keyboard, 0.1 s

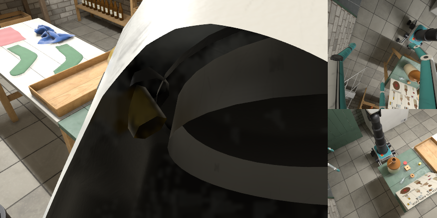R 130 259 210, -1 100 0, -71 -1 70, 175, tips 0 -96 200, 83 48 200, -83 48 200. Base. Camera 716, 2 66 75, 100 -3 0

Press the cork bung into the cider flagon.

> a1 r1 w1 B -3 23 0.1
